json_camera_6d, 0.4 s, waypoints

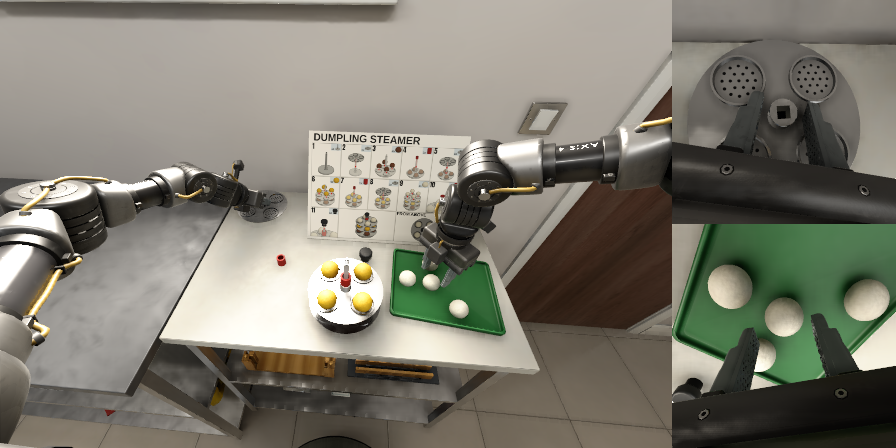R 237 115 626, 0 71 70, 54 59 -60, 50. L -247 -77 874, 23 4 97, 94 24 -24, 38. Base. Camera 581, 0 -71 -70
{"right": {"position": [0.237, 0.115, 0.626], "rotation": [0.839, -0.384, 0.385, 0.544, 0.590, -0.597], "gripper": 0.050}, "left": {"position": [-0.247, -0.077, 0.874], "rotation": [0.239, -0.971, -0.015, 0.942, 0.236, -0.238], "gripper": 0.038}, "base": [0.000, 0.000, 0.000]}

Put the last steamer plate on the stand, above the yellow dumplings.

{"right": {"position": [0.237, 0.115, 0.625], "rotation": [0.839, -0.384, 0.385, 0.544, 0.590, -0.597], "gripper": 0.050}, "left": {"position": [-0.247, -0.077, 0.874], "rotation": [0.233, -0.972, -0.017, 0.942, 0.230, -0.243], "gripper": 0.000}, "base": [0.000, 0.000, 0.000]}
